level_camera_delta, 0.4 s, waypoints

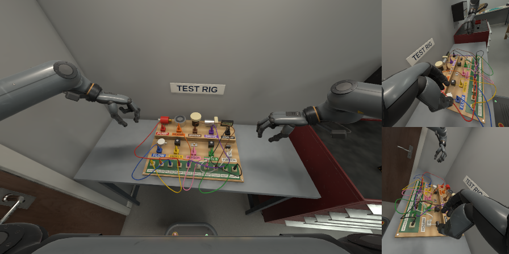R 302 406 308, -24 97 -6, -85 -18 49, 27, tips 17 25 123, 25 68 125, 6 69 124, -13 40 66. L -246 369 358, 20 94 -28, -81 0 -58, 27, tips 17 -25 123, 25 -69 125, 6 -68 125, -13 -40 67. Base. Head 0 49. Camera 642, 0 75 66, 100 0 0

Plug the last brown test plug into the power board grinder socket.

done
